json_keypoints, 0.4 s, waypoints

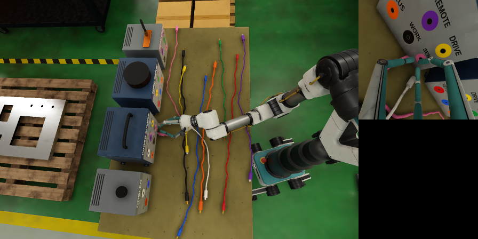R 675 -347 48, 86 -26 -44, -5 -90 42, 18, tips 0 -19 198, 7 3 194, -18 9 198. Base. Camera 540 16 1089, 2 -34 -94, -96 27 -12
{"arm": {"points": [571.6, -315.9, 101.2, 675.7, -329.4, 40.0, 673.7, -364.0, 56.2], "thumb": [0.0, -19.5, 198.1], "index": [6.8, 2.7, 194.1], "middle": [-17.8, 8.7, 198.0]}, "base": [0.0, 0.0, 0.000]}

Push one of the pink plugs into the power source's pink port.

{"arm": {"points": [564.5, -312.8, 90.2, 673.2, -323.7, 35.2, 669.3, -365.9, 56.3], "thumb": [0.0, -20.2, 199.2], "index": [17.3, 9.7, 198.8], "middle": [-18.0, 9.9, 198.9]}, "base": [-0.1, -0.1, 0.000]}
